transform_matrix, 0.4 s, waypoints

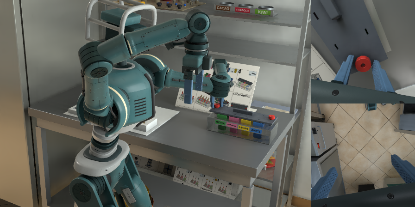R 387 -294 492, 0 0 -100, 0 100 0, 110. L 293 580 121, 0 0 -100, -76 -65 0, 39. Base. Camera 680 -1477 930, -30 88 -36, 94 33 2
right matrix: -1.000 0.000 0.000 0.387 0.000 1.000 0.001 -0.294 0.000 0.001 -1.000 0.492; gripper: 0.110
left matrix: 0.650 -0.760 -0.001 0.293 -0.760 -0.650 0.002 0.580 -0.002 -0.001 -1.000 0.121; gripper: 0.039
base: 0.000 0.000 0.000

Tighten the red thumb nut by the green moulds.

left matrix: 0.997 -0.074 0.003 0.293 -0.074 -0.997 0.000 0.580 0.003 0.000 -1.000 0.121
